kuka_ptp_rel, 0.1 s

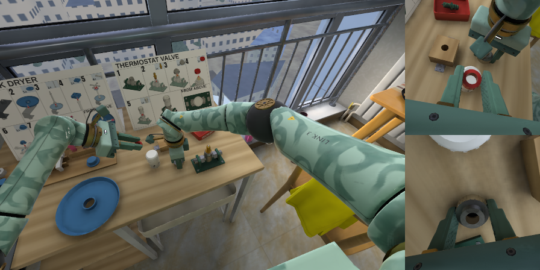R joints 81 4 -107 54 -116 78 -54, 550 -48 14, 1 -1 -100, 100 -9 1, 41. L joints 49 22 -34 76 105 -88 148, 574 78 141, 11 -76 -64, -99 -15 0, 25. Torso joints 320. Camera 149 -23 595, 64 -20 -74, -29 -96 0

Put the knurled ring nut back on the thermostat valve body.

R: PTP_REL {A1 0.43, A2 0.21, A3 0.01, A4 0.58, A5 0.05, A6 0.34, A7 0.12}
R: GRIP(31.1)
L: GRIP(0.0)
